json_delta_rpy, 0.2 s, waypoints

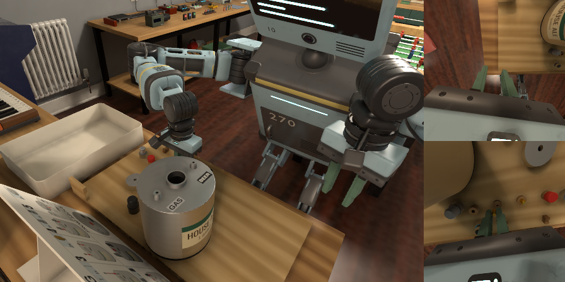R 437 -222 877, 1 0 -100, 1 -100 0, 10. L 476 184 1076, 0 0 -100, -27 -96 -1, 30. Base. Camera 889 169 1432, -67 -43 -61, -57 82 5

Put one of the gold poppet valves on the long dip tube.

{"right": {"position": {"x": 6.9, "y": 18.4, "z": 50.0}, "rotation": {"roll": -0.1, "pitch": 0.1, "yaw": 0.0}, "grip": 0.00}, "left": {"position": {"x": 0.4, "y": 0.5, "z": -0.2}}, "base": {"forward": -0.2, "left": -0.1, "turn_left": 0.0}}
